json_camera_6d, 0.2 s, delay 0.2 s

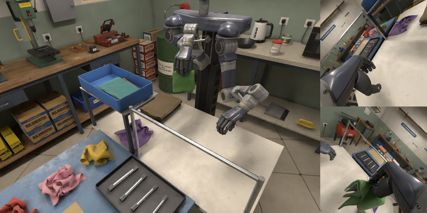R 131 -177 1009, -3 90 44, -39 40 -83, 7, tips 5 29 124, 21 47 125, 4 54 129, -13 50 123, -28 49 110. L 330 117 964, -11 89 44, 94 -4 33, 50, tips 15 -14 124, 21 -79 125, 4 -80 125, -12 -80 122, -28 -82 110. Base. Camera 845, -5 -81 -58
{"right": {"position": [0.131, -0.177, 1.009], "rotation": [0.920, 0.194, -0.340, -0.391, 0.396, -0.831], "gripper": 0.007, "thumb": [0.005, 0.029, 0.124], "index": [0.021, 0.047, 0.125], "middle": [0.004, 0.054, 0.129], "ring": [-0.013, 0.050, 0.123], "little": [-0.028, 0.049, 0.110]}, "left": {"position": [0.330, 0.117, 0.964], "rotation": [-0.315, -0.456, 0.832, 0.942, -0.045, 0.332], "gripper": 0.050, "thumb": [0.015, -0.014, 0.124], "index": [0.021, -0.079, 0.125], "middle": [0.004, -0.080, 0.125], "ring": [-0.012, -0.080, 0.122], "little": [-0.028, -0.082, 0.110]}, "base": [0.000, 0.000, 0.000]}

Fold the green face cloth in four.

{"right": {"position": [0.174, -0.110, 1.066], "rotation": [0.929, 0.179, -0.324, -0.369, 0.435, -0.821], "gripper": 0.000, "thumb": [0.019, 0.074, 0.102], "index": [0.018, 0.026, 0.113], "middle": [0.005, 0.035, 0.118], "ring": [-0.011, 0.043, 0.119], "little": [-0.028, 0.048, 0.109]}, "left": {"position": [0.330, 0.117, 0.964], "rotation": [-0.315, -0.456, 0.832, 0.942, -0.045, 0.332], "gripper": 0.050, "thumb": [0.015, -0.014, 0.124], "index": [0.021, -0.080, 0.125], "middle": [0.004, -0.080, 0.125], "ring": [-0.012, -0.079, 0.122], "little": [-0.028, -0.082, 0.110]}, "base": [0.000, 0.000, 0.000]}
